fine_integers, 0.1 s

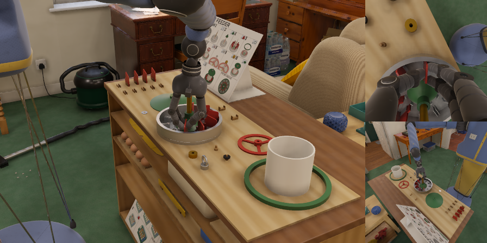R 596 -334 74, -8 5 -100, -83 55 10, 0, tips 0 -12 177, 15 10 178, -15 9 178. Base. Camera 66 -1439 706, 38 81 -46, 90 -43 -1
59624,-33414,7438,14635,-27256,-1334,0,0,-1165,17654,1517,1021,17752,-1517,930,17793,0,0,0

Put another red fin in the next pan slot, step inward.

59643,-33389,6937,14630,-27284,-1329,0,0,-75,17185,1517,248,17475,-1517,43,17406,-3,0,-2
